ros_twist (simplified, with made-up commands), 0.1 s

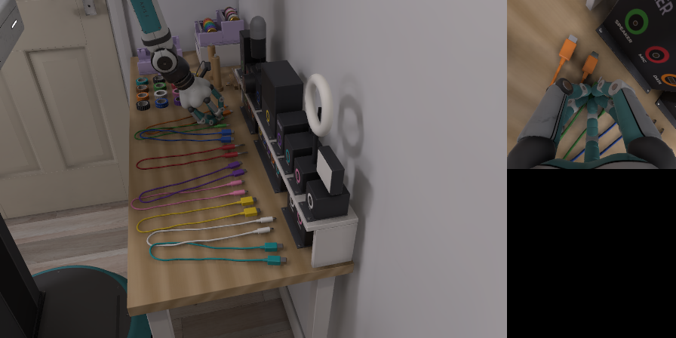R 596 261 15, 49 9 -86, -8 -98 -15, 10, tips 0 -14 144, 13 -4 144, 8 10 143, -6 11 144, -12 -6 144. Base. Camera 469 -896 682, 16 78 -60, 97 -22 -2

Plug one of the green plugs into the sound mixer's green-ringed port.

twist: {linear: {x: -0.002, y: -0.003, z: 0.011}, angular: {x: 0.08, y: -0.09, z: 0.00}}
gripper: {position: 0.007}
thumb: {thumb_x: 0.000, thumb_y: 0.000, thumb_z: 0.000}
index: {index_x: 0.000, index_y: 0.000, index_z: 0.000}
middle: {middle_x: 0.000, middle_y: 0.000, middle_z: 0.000}
ring: {ring_x: 0.000, ring_y: 0.000, ring_z: 0.000}
little: {little_x: 0.000, little_y: 0.000, little_z: 0.000}
cmd_vel: {linear: {x: 0.000, y: 0.000}, angular: {z: 0.00}}
